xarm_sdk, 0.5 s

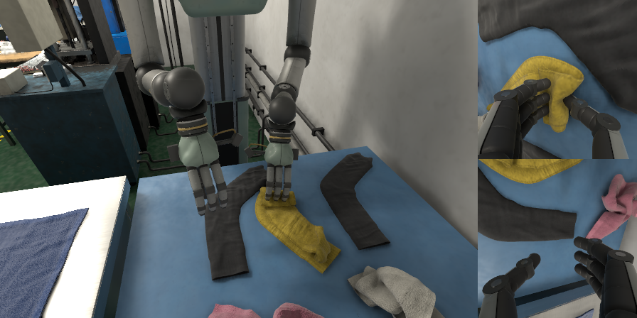R 525 -127 981, 37 6 -93, 92 14 37, 50, tips 0 -35 145, 23 32 146, 0 33 147, -23 33 146. L 440 64 865, 46 -17 -87, -85 21 -48, 19, tips 0 18 144, 23 -18 146, 0 -18 146, -23 -18 146. Base. Camera 898 -130 1378, -77 15 -62, 21 98 -2
right.set_servo_cartesian([525.2, -126.5, 981.5, 158.2, -0.2, 99.0])
right.set_gripper_position(335)
right.move_thumb(0.0, -34.5, 145.3)
right.move_index(23.0, 32.3, 146.3)
right.move_middle(0.0, 32.8, 146.6)
right.move_ring(-23.0, 33.3, 146.4)
left.set_servo_cartesian([440.2, 64.4, 865.0, -151.0, -3.0, -105.3])
left.set_gripper_position(125)
left.move_thumb(0.0, 17.9, 144.2)
left.move_index(23.0, -18.5, 146.5)
left.move_middle(0.0, -18.4, 146.5)
left.move_ring(-23.0, -18.3, 146.4)
base.move(0.0, 0.0, 0.0)

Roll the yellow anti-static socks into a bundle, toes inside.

right.set_servo_cartesian([524.8, -126.5, 981.5, 158.2, -0.2, 99.0])
right.set_gripper_position(337)
right.move_thumb(0.0, -35.0, 145.0)
right.move_index(23.0, 33.0, 146.2)
right.move_middle(0.0, 33.0, 146.4)
right.move_ring(-23.0, 33.4, 146.3)
left.set_servo_cartesian([445.3, 63.5, 861.5, -143.9, -3.5, -105.7])
left.set_gripper_position(0)
left.move_thumb(0.0, -5.0, 134.2)
left.move_index(23.0, -4.5, 141.5)
left.move_middle(0.0, -3.4, 141.5)
left.move_ring(-23.0, -4.3, 141.4)
base.move(0.2, 0.0, 0.0)
